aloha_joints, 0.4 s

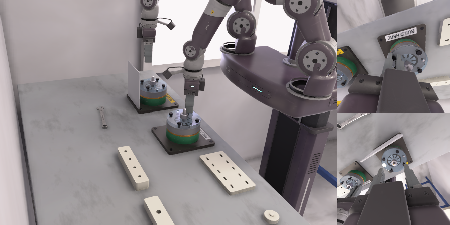R joints 33 17 19 111 0 33 -14, 348 -379 1053, 0 0 -100, -33 -94 0, 56. L joints -51 27 37 92 1 24 -156, 293 -104 948, 0 -1 -100, 44 90 -1, 12. Torso joints 801. Base. Camera 844 872 1527, -38 -79 -47, -91 41 6
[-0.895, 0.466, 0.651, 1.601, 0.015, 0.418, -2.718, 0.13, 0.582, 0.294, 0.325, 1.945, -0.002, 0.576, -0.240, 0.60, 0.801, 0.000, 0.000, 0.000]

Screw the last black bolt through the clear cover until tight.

[-0.895, 0.468, 0.649, 1.600, 0.016, 0.422, -2.736, 0.29, 0.582, 0.294, 0.325, 1.945, -0.002, 0.575, -0.240, 0.60, 0.801, 0.000, 0.000, 0.000]
